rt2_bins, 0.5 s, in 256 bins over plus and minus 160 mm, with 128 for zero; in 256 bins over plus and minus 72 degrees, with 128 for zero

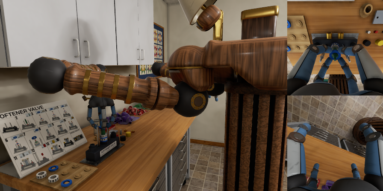R 248 -723 1133, 0 0 -100, 24 97 0, 195, tips 0 -110 179, 109 0 179, 0 109 179, -109 0 179. L 575 145 1103, 0 0 -100, 77 -64 0, 35, tips 0 27 177, 27 1 177, 0 -27 177, -27 0 177. Base. Camera -104 876 1411, 50 -85 -15, -87 -50 -3

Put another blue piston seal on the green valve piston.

0 128 128 128 128 128 128 0 128 128 128 128 128 128 128 128 128 128 128 128 128 128 100 128 128 128 229 128 128 128 128 128 128 128 128 128 128 128 128 128 128 128
